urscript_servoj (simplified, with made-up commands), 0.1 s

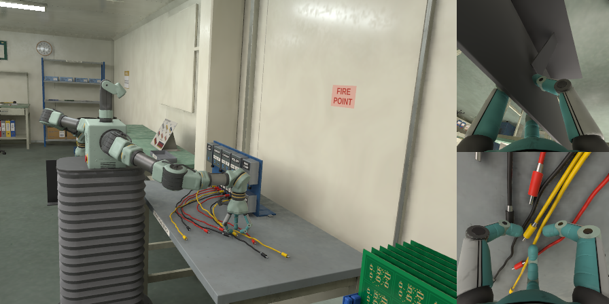R joints 63 60 -63 65 110 -107 28, 509 -538 16, 0 0 -100, 99 14 0, 36, tips 0 -26 133, 22 13 133, -22 13 133. L joints 78 147 -107 111 -122 67 -136, -64 677 51, -2 25 -97, 3 -97 -25, 0, tips 0 7 146, 5 -6 146, -4 -6 145. Torso joints 376. Base. Camera -171 -1944 650, 40 90 -18, 92 -39 6
right: servoj([1.1038, 1.0458, -1.0915, 1.1326, 1.9256, -1.8637, 0.4889])
right: rq_move(191)
right: set_thumb([0.000, -0.026, 0.133])
right: set_index([0.022, 0.013, 0.133])
right: set_middle([-0.022, 0.013, 0.133])
left: servoj([1.3644, 2.5575, -1.8697, 1.9458, -2.1320, 1.1691, -2.3706])
left: rq_move(255)
left: set_thumb([0.000, 0.007, 0.146])
left: set_index([0.005, -0.006, 0.146])
left: set_middle([-0.004, -0.006, 0.145])
set_torso([0.376])
set_base([0.000, 0.000, 0.0000])

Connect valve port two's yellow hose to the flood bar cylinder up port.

right: servoj([1.0794, 1.0376, -1.0873, 1.1189, 1.9008, -1.8275, 0.4658])
right: set_index([0.022, 0.013, 0.132])
right: set_middle([-0.023, 0.013, 0.133])
left: servoj([1.3583, 2.5625, -1.8611, 1.9543, -2.1324, 1.1723, -2.3679])
left: rq_move(152)
left: set_thumb([0.000, -0.031, 0.114])
left: set_index([-0.035, 0.020, 0.097])
left: set_middle([0.034, 0.020, 0.099])
set_base([0.000, 0.000, -0.0002])
